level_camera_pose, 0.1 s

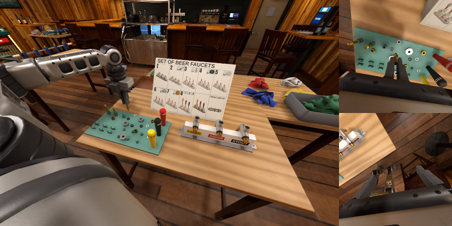R 423 151 35, 0 100 0, 82 0 -57, 110. L -214 330 449, 0 100 0, 96 0 -27, 8. Base. Head 34 42. Camera 461, 0 67 74, 100 0 0
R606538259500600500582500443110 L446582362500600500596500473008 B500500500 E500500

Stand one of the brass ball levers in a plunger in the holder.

L458576359500600500596500473000 E499500
